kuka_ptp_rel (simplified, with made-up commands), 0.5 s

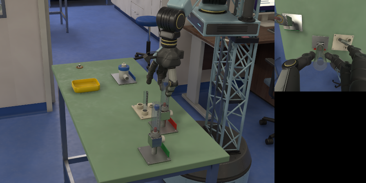R joints -75 56 -26 72 25 57 121, 466 723 180, 1 0 -100, 25 -97 0, 30, tips 0 -28 176, 30 95 176, 0 25 178, -30 95 176. Torso joints 635. Camera 758 2028 791, -12 -90 -43, -99 12 3

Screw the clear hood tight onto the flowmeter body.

PTP_REL {A1 -0.46, A2 0.24, A3 -0.98, A4 -0.07, A5 0.97, A6 0.31, A7 3.01}
GRIP(38.8)
SET_thumb({thumb_x 0.0, thumb_y -8.0, thumb_z 0.7})
SET_index({index_x 0.0, index_y 5.5, index_z -3.1})
SET_middle({middle_x 0.0, middle_y 8.7, middle_z 0.3})
SET_ring({ring_x 0.0, ring_y 5.7, ring_z -3.1})
